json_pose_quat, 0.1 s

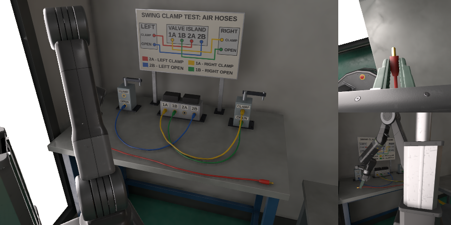R 125 477 911, -22 36 -91, 85 52 0, 14. Base. Camera -45 -547 1562, 43 76 -49, 86 -50 -2
{"arm": {"position": [0.125, 0.477, 0.911], "rotation": [0.190, -0.477, -0.851, -0.105], "gripper": 0.014}, "base": [0.000, 0.000, 0.000]}

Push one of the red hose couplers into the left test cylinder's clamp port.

{"arm": {"position": [0.147, 0.488, 0.931], "rotation": [0.181, -0.543, -0.811, -0.119], "gripper": 0.000}}
